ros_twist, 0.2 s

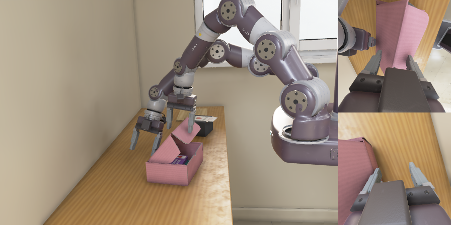R 623 18 83, 21 37 -90, 98 -7 20, 79. L 474 10 179, 14 0 -99, -99 0 -14, 70. Base. Camera 109 1171 554, 32 -91 -25, -95 -31 -6

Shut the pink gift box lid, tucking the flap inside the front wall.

right_twist: {linear: {x: 0.000, y: 0.000, z: 0.000}, angular: {x: 0.00, y: 0.00, z: 0.00}}
right_gripper: {position: 0.080}
left_twist: {linear: {x: 0.004, y: -0.004, z: -0.097}, angular: {x: 0.00, y: 0.00, z: 0.00}}
left_gripper: {position: 0.070}
cmd_vel: {linear: {x: 0.000, y: 0.000}, angular: {z: 0.00}}
